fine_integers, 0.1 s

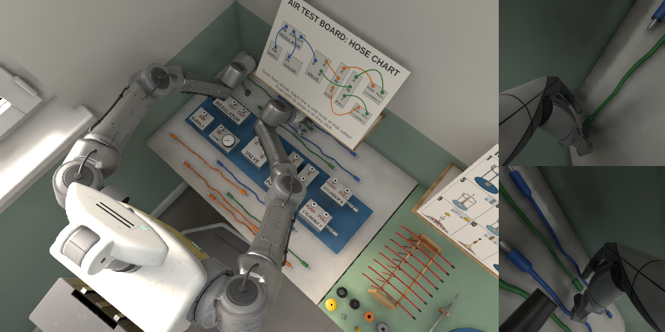R 738 -61 737, -9 -48 -87, 98 -19 0, 17, tips 16 27 122, 18 75 124, 7 47 80, -11 43 72. L 813 306 735, 7 43 -90, -99 15 0, 15, tips 16 -29 122, 17 -73 124, 7 -47 80, -11 -43 71. Base. Camera 182 -265 2036, 22 23 -95, 56 -83 -7
73767,-6139,73735,21269,17603,-5521,1750,1585,2721,12205,1753,7485,12380,669,4697,8012,-1077,4349,7175,81345,30578,73547,-18005,21037,4146,1496,1607,-2871,12234,1747,-7293,12368,677,-4681,8033,-1082,-4329,7130,0,0,0

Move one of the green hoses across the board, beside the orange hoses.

73698,-6151,72555,21317,17555,-5536,1756,1604,2661,12211,1750,7489,12383,665,4701,7956,-1077,4275,7147,81385,30498,72462,-18110,20980,4167,1487,1555,-2862,12229,1704,-7288,12357,673,-4680,8040,-1080,-4326,7135,-1,-5,-2
